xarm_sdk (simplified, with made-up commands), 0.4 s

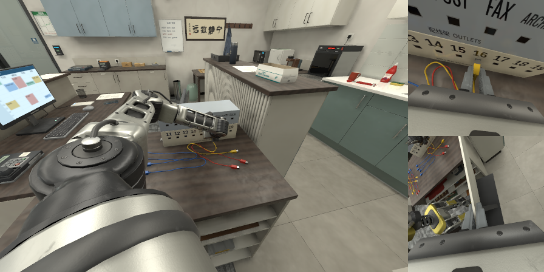R 451 -323 330, 4 58 -82, 77 -54 -35, 4. L 478 563 66, 28 67 -69, 92 -39 0, 14. Base. Head 55 35. Camera 91 72 503, 47 67 -57, 82 -57 0
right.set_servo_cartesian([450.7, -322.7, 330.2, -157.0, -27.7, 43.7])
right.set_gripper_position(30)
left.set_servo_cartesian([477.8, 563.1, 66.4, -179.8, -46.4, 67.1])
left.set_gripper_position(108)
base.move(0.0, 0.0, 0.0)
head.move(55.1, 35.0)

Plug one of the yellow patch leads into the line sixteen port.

right.set_servo_cartesian([450.3, -322.7, 331.8, -156.6, -27.7, 43.5])
right.set_gripper_position(0)
left.set_servo_cartesian([481.7, 573.1, 65.7, -179.8, -46.4, 67.2])
left.set_gripper_position(0)
